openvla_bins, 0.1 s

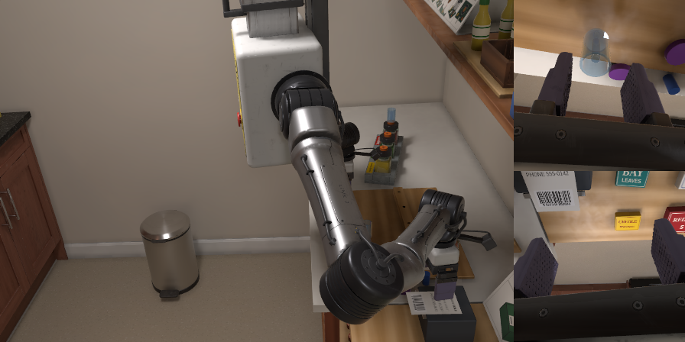R 380 228 1156, 8 87 49, 8 48 -87, 94. L 277 45 1721, 8 87 49, -5 50 -87, 50. Base. Camera 1861, -8 -87 -49

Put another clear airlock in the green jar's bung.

128 128 128 128 128 128 255 127 132 132 128 128 128 134 128 128 128
